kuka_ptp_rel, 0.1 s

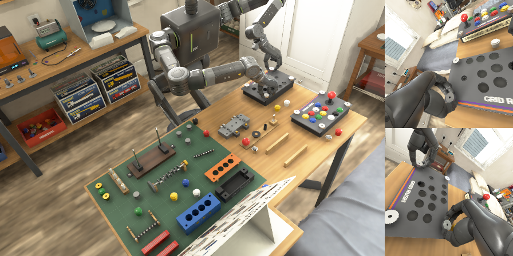R joints 95 24 -86 87 91 -56 -7, 542 22 864, 0 -1 -100, 36 93 -1, 17, tips 15 31 124, 24 63 126, 7 63 125, -10 40 58, -21 40 53. L joints 129 45 -125 136 64 -86 125, 416 216 863, -1 0 -100, -83 -56 1, 17, tips 16 -30 125, 24 -62 125, 6 -62 126, -10 -40 59, -21 -40 53. Torso joints 194. Base. Camera 1192 -866 1735, -59 40 -70, 64 77 -10

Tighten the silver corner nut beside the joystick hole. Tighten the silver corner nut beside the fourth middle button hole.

R: PTP_REL {A1 1.45, A2 -0.45, A3 -1.91, A4 2.70, A5 -7.15, A6 -1.48, A7 14.20}
R: GRIP(2.2)
L: PTP_REL {A1 -1.33, A2 4.63, A3 1.31, A4 0.76, A5 -2.73, A6 4.05, A7 -10.10}
L: GRIP(1.6)
